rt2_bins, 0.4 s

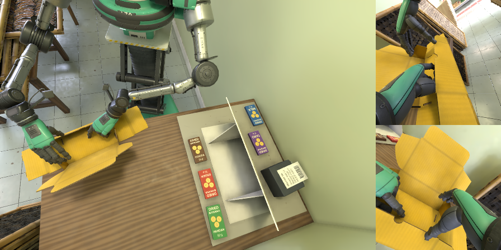R 550 -189 913, 4 18 -98, 81 57 14, 96, tips 17 -9 124, 21 105 124, 4 106 125, -12 107 122, -28 104 102. L 447 -83 841, 8 -9 -99, -72 68 -12, 0, tips 32 -78 94, 30 -112 121, 5 -40 64, -10 -38 59, -22 -37 54. Base. Camera 711 230 1606, -42 7 -91, -9 99 12

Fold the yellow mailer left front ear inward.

0 128 127 120 108 156 127 32 126 126 127 128 128 128 128 128 128 128 128 128 128 128 128 128 128 128 128 128 128 255 128 129 128 127 129 128 128 128 128 128 128 128 128 128 128 128 128 128
